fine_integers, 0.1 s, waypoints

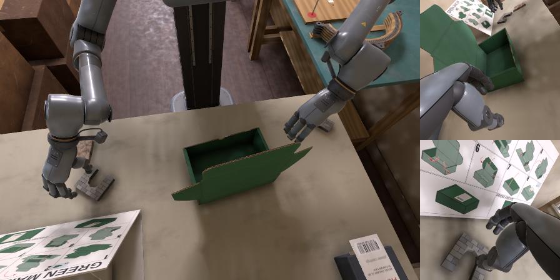R 555 -454 879, 0 0 -100, 78 -63 0, 54, tips 17 12 123, 27 82 124, 6 82 124, -16 83 121. L 531 181 928, -1 0 -100, -43 90 0, 52, tips 17 -12 124, 27 -81 125, 6 -81 124, -16 -81 121. Base. Camera 827 -145 1520, -45 10 -89, 20 98 1
55481,-45446,87947,28350,13492,29,5386,1692,1158,12334,2676,8189,12422,560,8199,12430,-1579,8254,12051,53113,18149,92840,6921,-30562,32,5192,1720,-1249,12391,2664,-8085,12473,560,-8098,12449,-1565,-8109,12085,0,0,0

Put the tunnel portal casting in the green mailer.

55538,-45760,87990,28342,13357,62,5432,1700,1133,12333,2711,8205,12424,560,8258,12424,-1608,8270,12053,53037,18173,92847,6914,-30606,94,5213,1726,-1223,12392,2640,-8132,12473,560,-8062,12449,-1539,-8124,12086,2,0,6
